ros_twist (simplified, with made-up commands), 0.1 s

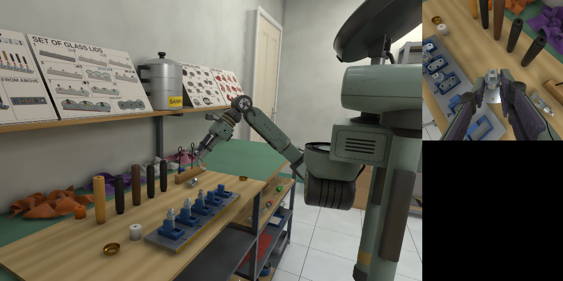R 669 -92 188, 41 50 -77, 77 -63 1, 22. Base. Camera 190 706 427, 47 -86 -19, -87 -49 3

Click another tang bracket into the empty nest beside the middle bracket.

twist: {linear: {x: -0.126, y: 0.013, z: -0.089}, angular: {x: 0.41, y: -0.22, z: 1.17}}
gripper: {position: 0.000}
cmd_vel: {linear: {x: 0.000, y: 0.000}, angular: {z: 0.00}}
